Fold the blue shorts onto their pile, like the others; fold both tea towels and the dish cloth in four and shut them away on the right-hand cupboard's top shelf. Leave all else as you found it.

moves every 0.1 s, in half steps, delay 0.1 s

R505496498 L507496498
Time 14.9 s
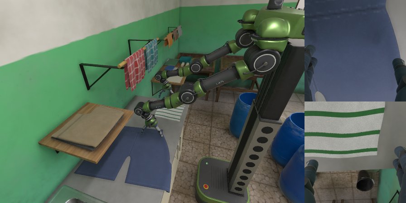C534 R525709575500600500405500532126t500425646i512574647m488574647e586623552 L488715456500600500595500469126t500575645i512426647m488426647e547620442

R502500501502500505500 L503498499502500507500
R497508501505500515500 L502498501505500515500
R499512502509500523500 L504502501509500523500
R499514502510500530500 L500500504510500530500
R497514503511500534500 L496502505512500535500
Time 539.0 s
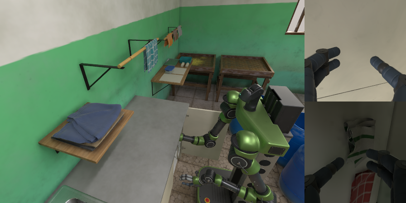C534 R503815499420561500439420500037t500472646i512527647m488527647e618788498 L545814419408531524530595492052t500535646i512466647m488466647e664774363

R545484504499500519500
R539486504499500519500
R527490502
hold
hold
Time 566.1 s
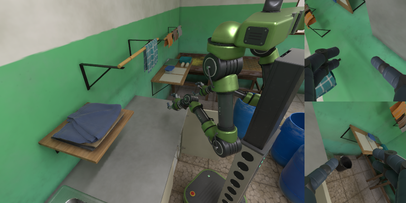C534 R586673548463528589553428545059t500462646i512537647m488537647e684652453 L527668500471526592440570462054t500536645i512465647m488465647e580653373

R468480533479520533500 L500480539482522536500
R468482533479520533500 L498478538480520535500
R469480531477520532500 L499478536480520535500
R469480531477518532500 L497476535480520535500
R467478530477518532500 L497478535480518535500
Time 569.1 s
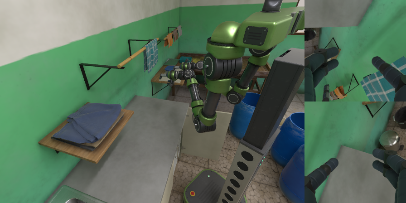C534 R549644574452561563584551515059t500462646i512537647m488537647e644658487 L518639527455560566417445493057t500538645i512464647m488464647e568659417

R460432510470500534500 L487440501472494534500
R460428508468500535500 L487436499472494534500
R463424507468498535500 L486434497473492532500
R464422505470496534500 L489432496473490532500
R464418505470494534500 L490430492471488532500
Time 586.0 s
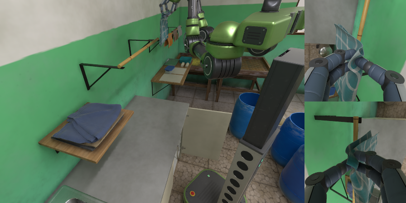C534 R530527588453588511586548481000t500492642i512506645m488506645e595563548 L519527539453588510414452520000t500507643i512494645m488494645e562567499

hold
hold
R500498494
hold
hold
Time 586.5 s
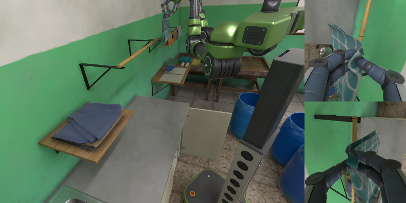C534 R531526588452587510585549482000t500492642i512506645m488506645e596564549 L520527538453588510414452519000t500507643i512494645m488494645e564567499

L500498494502500501500
R500498494
hold
L500498496
hold
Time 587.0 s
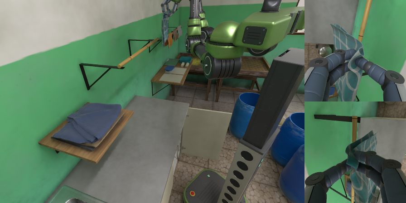C534 R532526587452587510585549482000t500492642i512506645m488506645e596564549 L520527538453587510414452518000t500507643i512494645m488494645e564567499

hold
hold
hold
hold
hold
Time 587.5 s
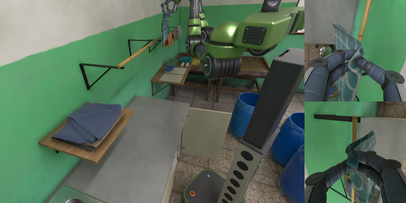C534 R531526587452587510585549482000t500492642i512506645m488506645e596564549 L520527538453587510414452518000t500507643i512494645m488494645e564567499

hold
hold
hold
hold
hold
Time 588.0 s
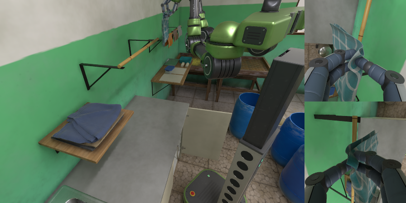C534 R531526587452587510585549482000t500492642i512506645m488506645e596564549 L520527538453587510414452518000t500507643i512494645m488494645e564567499

hold
hold
hold
hold
hold
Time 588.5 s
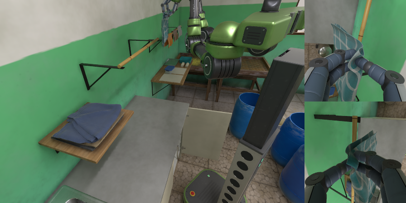C534 R531526587452587510585549482000t500492642i512506645m488506645e596564549 L520527538453587510414452518000t500507643i512494645m488494645e564567499

hold
hold
hold
hold
hold
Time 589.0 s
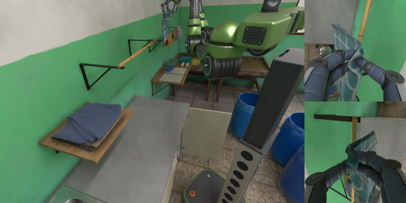C534 R531526587452587510585549482000t500492642i512506645m488506645e596564549 L520527538453587510414452518000t500507643i512494645m488494645e564567499

hold
hold
hold
hold
R498512493 L500512494
R498524493500498500500 L501526492499498502500
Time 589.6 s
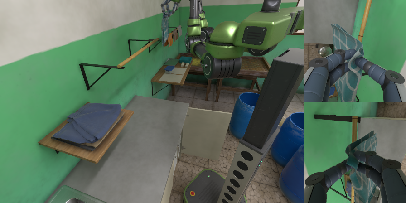C534 R531526587452587510585549482000t500492642i512506645m488506645e596564549 L520527538453587510414452518000t500507643i512494645m488494645e564567499

R497538490499498502500 L502538490
R499542491501498503500 L504542489501498503500
R499546491501498503500 L504546489501496503500
R499550491501496503500 L504550489
R498554489 L502552488501496503500
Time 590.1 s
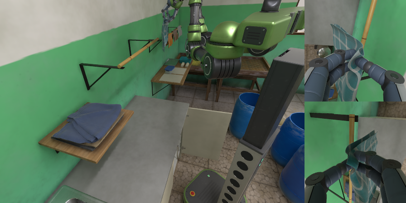C534 R531535587451587510585550483000t500492642i512506645m488506645e596572549 L521536537451587510415450517000t500507643i512494645m488494645e565576499

R498556489501496503500 L503556486501496503500
R496560488501496503500 L503560486
R496562488501496503500 L505564487499496502500
R498566489499496502500 L505566487499496504500
R496568488500496504500 L505568487500496504500
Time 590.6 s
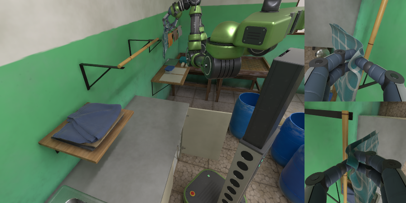C534 R530548585449586509584552486000t500492642i512506645m488506645e597585547 L522549535449586509415449514000t500507643i512494645m488494645e567589496

R496570488500494504500 L504572484500496504500
R497572486 L505574482501494503500
R497574486501494503500 L505574482501494503500
R496576483500496504500 L503574482500494504500
R494578483500494504500 L503576482500494504500
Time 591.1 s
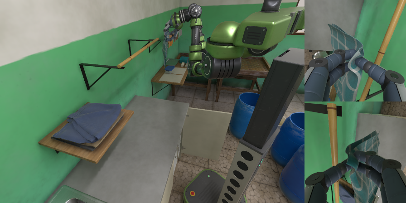C534 R530563583447584507584554489000t500492642i512506645m488506645e600600544 L523563533447584507416446511000t500507643i512494645m488494645e568604491

R494578481500494504500 L503578480500494504500
R494578481500494504500 L504580478500494504500
R493580480500494504500 L504580478m500514494
R493580480500494504500 L504580478500496504500
R491580477500494504500 L502580477500494504500
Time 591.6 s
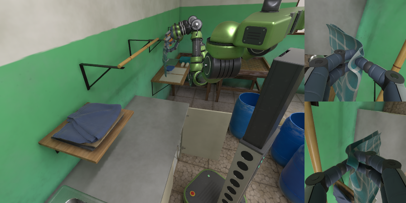C534 R528582580443582505582557493000t500492642i512506645m488506645e605615538 L523582529443582505418443508000t500507643i512494645m488495645e570620482

R491580477500494504500 L501582475500494504500
R491580477500494504500 L501580475500494504500m500514493
R490580477500494504500 L501580475500494504500
R490578477500496506500 L498578476500494506500
R488578476500496506500 L497578475500494506500
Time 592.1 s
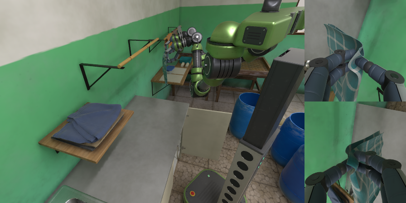C534 R526600576440580503580560497000t500492642i512506645m488506645e610628530 L524600524440580503420440504000t500507643i512494645m488495646e571633470

R488578476500494506500 L495578473500494504500
R486576475500494504500 L495576473500494504500
R485574473500494504500 L495574474500494504500
R484572475500496504500 L493572474500494506500
R484570475500496506500 L493570474500496506500
